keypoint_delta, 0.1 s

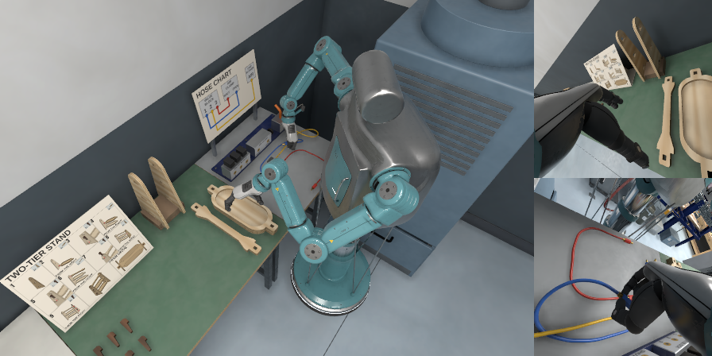R 103 1234 1174, -16 97 19, 24 23 -94, 1, tips 18 35 106, 18 58 107, 6 45 63. L -84 1029 683, 0 100 0, 99 0 13, 96, tips 15 12 123, 21 -106 124, 4 -106 125. Base. Camera 1315, 0 79 62, 100 0 0

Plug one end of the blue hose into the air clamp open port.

R476503489518498510507497518t502520487i504481488m500500500 L500500500
